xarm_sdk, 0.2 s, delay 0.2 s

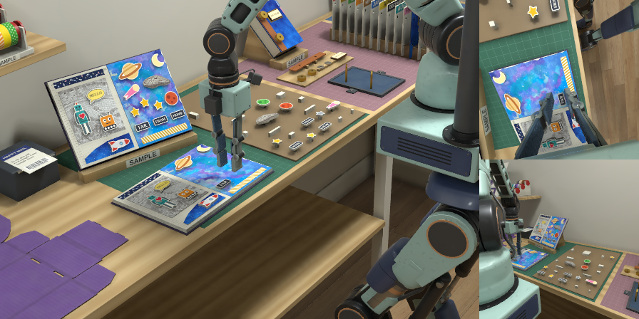R 379 309 66, -1 0 -100, -100 -4 1, 28. Base. Camera -633 1444 917, 57 -66 -49, -77 -63 -4
arm.set_servo_cartesian([378.8, 308.6, 66.1, 179.6, -0.2, -87.8])
arm.set_gripper_position(171)
base.move(0.0, 0.0, 0.0)

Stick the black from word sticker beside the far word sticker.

arm.set_servo_cartesian([383.9, 211.0, 78.6, 179.6, -0.2, -88.3])
arm.set_gripper_position(172)
base.move(-0.1, -0.1, 0.0)
